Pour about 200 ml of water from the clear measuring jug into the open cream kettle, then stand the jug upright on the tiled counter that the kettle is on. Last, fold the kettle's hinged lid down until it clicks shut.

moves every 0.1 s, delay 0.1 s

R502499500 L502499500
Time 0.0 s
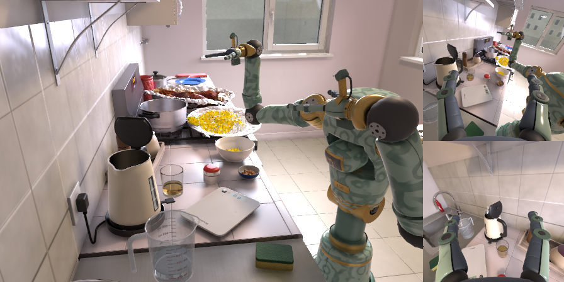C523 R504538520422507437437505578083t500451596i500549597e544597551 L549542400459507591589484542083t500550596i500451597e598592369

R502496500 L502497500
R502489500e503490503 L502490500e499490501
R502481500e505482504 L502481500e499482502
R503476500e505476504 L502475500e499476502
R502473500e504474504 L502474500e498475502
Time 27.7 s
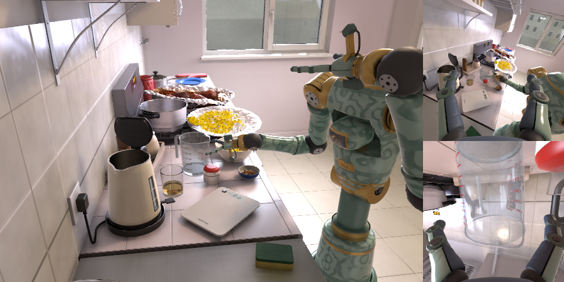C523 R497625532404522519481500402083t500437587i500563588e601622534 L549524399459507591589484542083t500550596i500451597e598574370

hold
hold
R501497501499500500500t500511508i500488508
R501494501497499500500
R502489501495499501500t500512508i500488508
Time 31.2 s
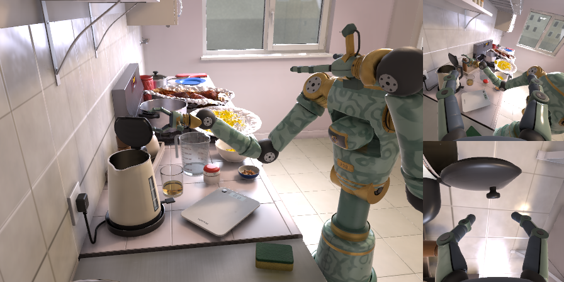C523 R453580482404492474512402484046t500471596i500528597e548616503 L549524399459507591589484542083t500550596i500451597e598575370

R489498492t500502500i500497500
R486497490501500500500t500508499i500490498
R486497491t500501501i500502501
R487498494
R490498496i500504501
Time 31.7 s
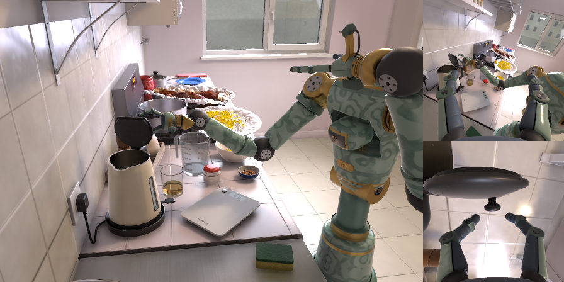C523 R447579477404493474512402483030t500478596i500519596e543612500 L549524399459507591589484542083t500550596i500451597e598575370

R493498498t500499500
hold
hold
hold
hold
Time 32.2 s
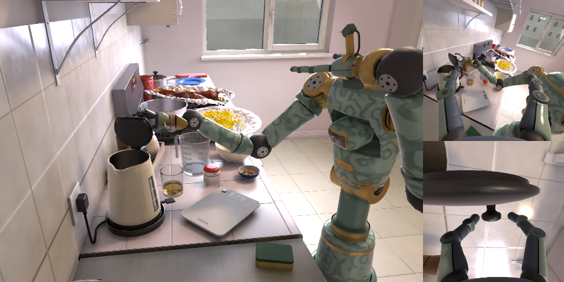C523 R443579476404493474512402483036t500477597i500523597e541609499 L549524399459507591589484542083t500550596i500451597e598575370

Rt500505500i500495500
hold
Rt500505500i500495500
Rt500505500i500495500
Rt500506500i500494500
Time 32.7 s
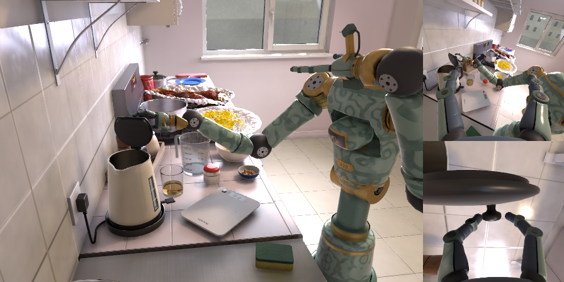C523 R443579476404493474512402483027t500481597i500519597e541609499 L549524399459507591589484542083t500550596i500451597e598575370

Rt500506500
Rt500500499i500494500
Ri500494500
Rt500499499
Rt500507499i500494498
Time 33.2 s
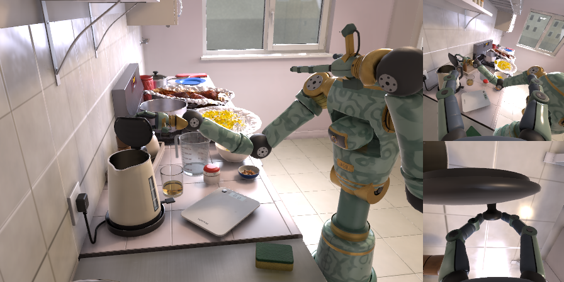C523 R443579476404493474512402483019t500483596i500512597e541609499 L549524399459507591589484542083t500550596i500451597e598575370

Rt500513497i500488495
Rt500513496i500488494
Rt500512496i500486493
Ri500485493
Ri500484493
